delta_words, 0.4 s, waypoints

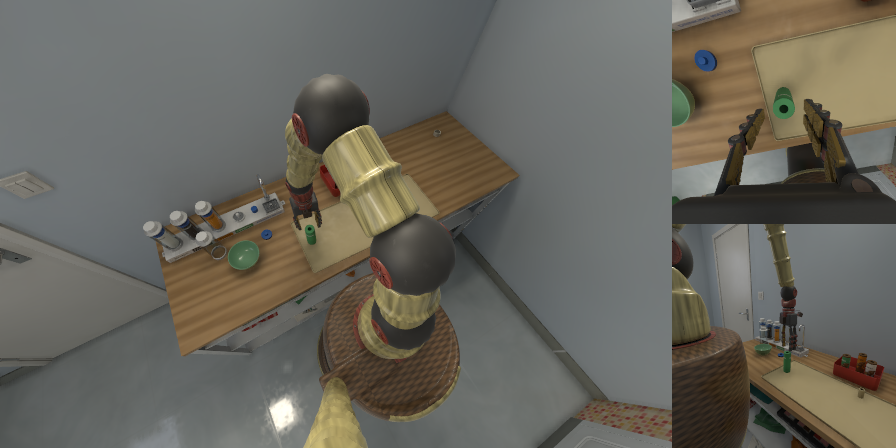R -108 888 480, 1 100 1, 95 -1 31, 64. Base. Camera 1055, 0 88 47, 100 0 0

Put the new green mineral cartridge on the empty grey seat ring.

R left 2 down 1 near 5 tipaway 0 B500500500
